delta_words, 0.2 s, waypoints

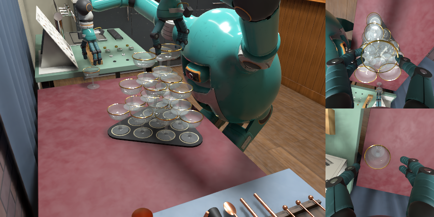R -339 421 1225, 1 100 -1, 69 -1 -73, 91, tips 0 -55 146, 12 54 147, -12 54 147. L 23 245 826, 0 100 0, -77 0 -64, 71, tips 0 45 145, 12 -43 147, -12 -43 147. Base. Camera 1290, 1 49 87, 100 -1 0

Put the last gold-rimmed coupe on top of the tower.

R left 6 down 26 away 5 cw 1 tipleft 1 open 1t500499500i500500500m500500500 L right 6 down 11 away 19 tipaway 0 close 14t500492499i500507499m500508499 B500500500
